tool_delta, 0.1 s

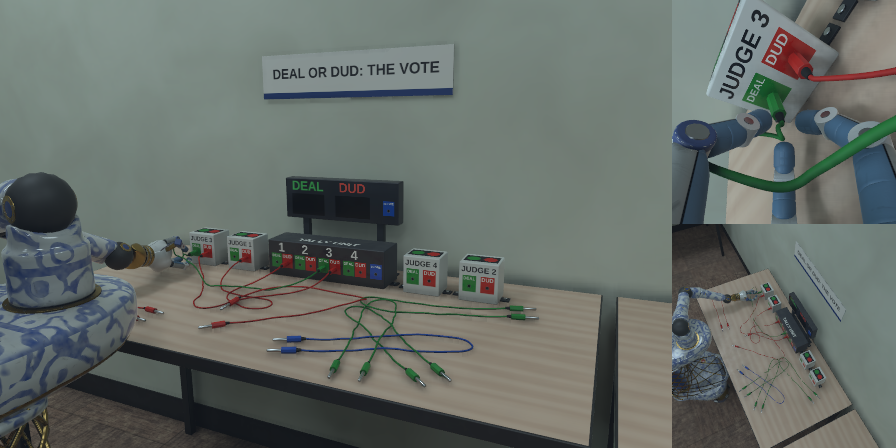R -471 448 1628, 43 26 87, -11 97 -23, 22, tips 0 -19 146, 16 10 146, -17 10 146. Base. Camera 489, 0 21 98, 100 2 0

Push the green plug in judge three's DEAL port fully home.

R500499504500500500495t500503500i498498501m501499501 B500500500
